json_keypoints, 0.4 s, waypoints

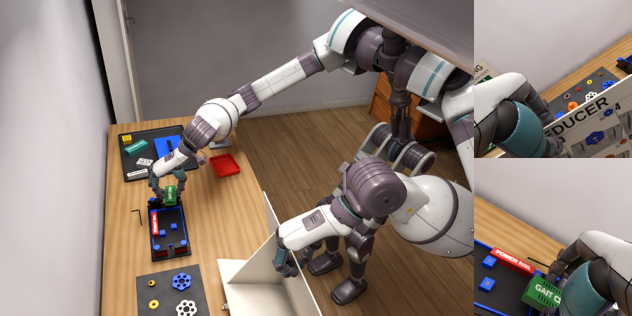R 848 -151 91, -1 0 -100, 93 -36 -1, 34, tips 22 30 153, 34 85 154, 9 85 154. L 754 403 296, 1 0 -100, -96 28 -1, 0, tips 22 -47 153, 30 -66 154, 6 -66 153. Base. Camera 1109 751 943, -40 -69 -61, -87 49 3
{"right": {"points": [849.1, -150.9, 210.8, 822.4, -141.4, 91.1, 872.8, -160.7, 90.5], "thumb": [21.6, 30.5, 152.6], "index": [33.8, 84.9, 154.3], "middle": [9.2, 84.7, 154.4]}, "left": {"points": [753.8, 402.5, 415.8, 744.8, 405.3, 295.8, 764.0, 399.7, 295.9], "thumb": [21.9, -47.0, 152.5], "index": [29.6, -65.9, 154.5], "middle": [5.8, -66.2, 153.2]}, "base": [0.0, 0.0, 0.000]}

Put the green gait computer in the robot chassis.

{"right": {"points": [854.5, -104.0, 181.1, 834.0, -98.4, 61.4, 871.8, -108.2, 60.9], "thumb": [22.0, 39.8, 150.8], "index": [33.3, 79.9, 153.4], "middle": [8.9, 79.6, 153.0]}, "left": {"points": [753.4, 402.4, 417.4, 744.6, 405.1, 297.3, 763.8, 399.5, 297.4], "thumb": [23.5, -57.0, 149.5], "index": [29.7, -59.2, 151.7], "middle": [6.1, -62.5, 151.2]}, "base": [-0.1, -0.1, 0.000]}
